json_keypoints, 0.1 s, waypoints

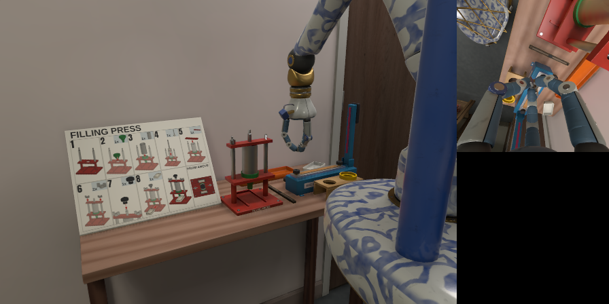R 477 79 892, 4 -3 -100, 99 12 3, 10, tips 0 -11 145, 12 6 146, -13 6 147. Base. Camera -376 473 1137, 94 -19 -27, -21 -98 -3
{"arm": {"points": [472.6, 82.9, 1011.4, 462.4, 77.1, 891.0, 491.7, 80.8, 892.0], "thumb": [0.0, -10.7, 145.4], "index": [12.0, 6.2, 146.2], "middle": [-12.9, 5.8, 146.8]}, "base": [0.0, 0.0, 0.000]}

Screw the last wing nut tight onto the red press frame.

{"arm": {"points": [479.1, 106.7, 1058.2, 475.5, 100.1, 938.0, 493.6, 108.6, 938.6], "thumb": [0.0, 2.6, 138.1], "index": [-9.7, -4.3, 132.5], "middle": [9.3, -5.1, 132.9]}, "base": [0.0, 0.2, 0.000]}
